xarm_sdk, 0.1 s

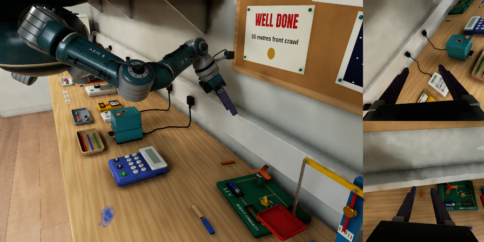R 515 -275 213, 52 -11 -85, -21 -98 0, 38. L 224 323 269, 73 -41 -55, -66 -63 -41, 80. Camera 18 -933 537, 40 82 -41, 90 -44 0
right.set_servo_cartesian([514.6, -274.9, 213.2, -179.9, -32.2, -12.1])
right.set_gripper_position(405)
left.set_servo_cartesian([224.0, 322.7, 269.3, -143.7, -46.8, -74.3])
left.set_gripper_position(850)

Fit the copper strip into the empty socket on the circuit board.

right.set_servo_cartesian([514.6, -274.8, 192.4, -179.9, -32.2, -12.1])
left.set_servo_cartesian([223.9, 322.7, 247.3, -143.8, -46.8, -74.3])
